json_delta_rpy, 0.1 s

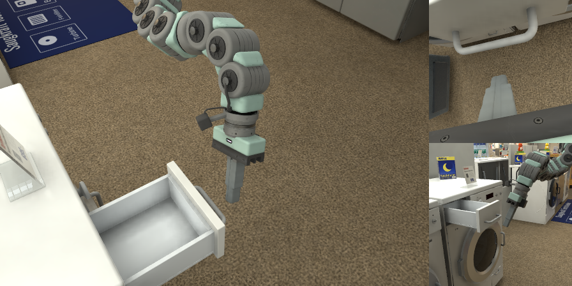R 733 -135 736, 31 -30 -90, -95 -8 -30, 0. Camera 1104 -433 1384, -58 39 -72, 56 83 0

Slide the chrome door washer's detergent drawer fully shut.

{"arm": {"position": {"x": -0.6, "y": -9.7, "z": -0.4}}}
